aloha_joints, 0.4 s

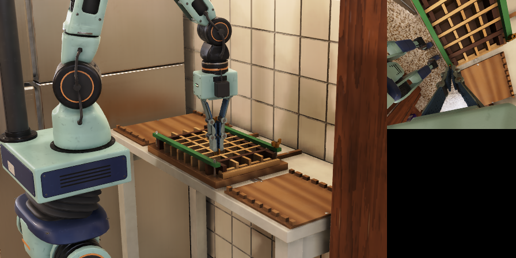R joints 23 9 10 134 -3 37 -90, 350 -78 106, 0 0 -100, 98 -19 0, 3. Torso joints 425. Base. Camera -465 -1295 590, 50 81 -29, 85 -53 -3
[0.409, 0.158, 0.182, 2.336, -0.051, 0.649, -1.565, 0.02, 0.425, 0.000, 0.000, 0.000]

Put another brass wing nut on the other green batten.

[0.480, 0.161, 0.260, 2.345, -0.065, 0.647, -2.141, 0.01, 0.425, 0.000, 0.000, 0.000]
